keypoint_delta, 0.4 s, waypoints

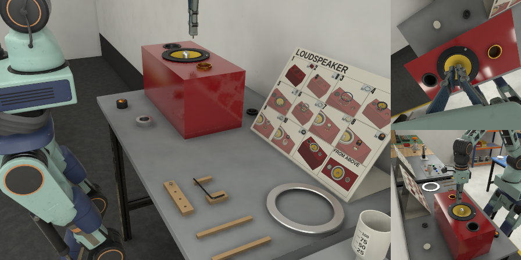R -6 259 1227, 0 100 0, 24 0 -97, 6. Base. Camera 549, 0 47 88, 100 0 0

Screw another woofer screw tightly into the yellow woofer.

R504532568496499492506499510 B500500500
